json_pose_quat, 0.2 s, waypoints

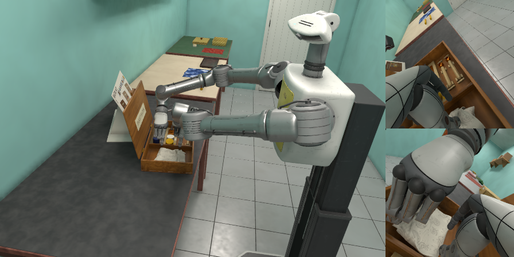R 626 -324 77, -1 21 -98, -10 97 21, 19, tips 15 26 134, 16 76 135, 7 47 80, -11 43 71. L 531 -334 76, 4 11 -99, -10 99 11, 19, tips 14 -26 134, 16 -76 135, 7 -47 80, -11 -44 71. Base. Camera 345 1015 868, 8 -88 -46, -99 -12 6
{"right": {"position": [0.626, -0.324, 0.077], "rotation": [0.002, 0.050, -0.993, -0.104], "gripper": 0.019, "thumb": [0.015, 0.026, 0.134], "index": [0.016, 0.076, 0.135], "middle": [0.007, 0.047, 0.080], "ring": [-0.011, 0.043, 0.071]}, "left": {"position": [0.531, -0.334, 0.076], "rotation": [0.023, -0.051, 0.997, 0.054], "gripper": 0.019, "thumb": [0.014, -0.026, 0.134], "index": [0.016, -0.076, 0.135], "middle": [0.007, -0.047, 0.080], "ring": [-0.011, -0.044, 0.071]}, "base": [0.000, 0.000, 0.000]}

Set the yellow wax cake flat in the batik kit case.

{"right": {"position": [0.626, -0.329, 0.110], "rotation": [0.002, 0.051, -0.993, -0.105], "gripper": 0.020, "middle": [0.007, 0.048, 0.079], "ring": [-0.011, 0.044, 0.071]}, "left": {"position": [0.531, -0.339, 0.109], "rotation": [0.023, -0.051, 0.997, 0.055], "gripper": 0.020, "thumb": [0.015, -0.025, 0.134], "index": [0.016, -0.075, 0.135]}}
